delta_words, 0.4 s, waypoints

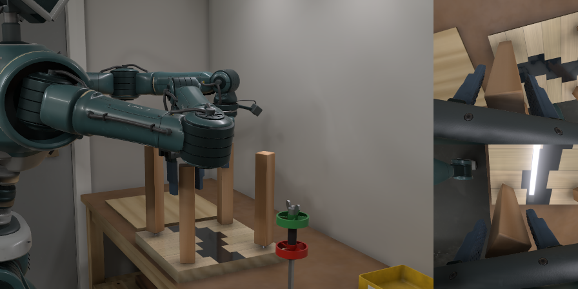R -66 345 1261, 1 100 0, 76 -1 65, 58. L 22 347 1530, 0 100 0, -1 0 -100, 58. Base. Camera 549, 0 20 98, 100 0 0

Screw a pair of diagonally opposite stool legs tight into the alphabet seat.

R right 0 cw 6 close 29 L right 0 cw 6 close 28 B500500500
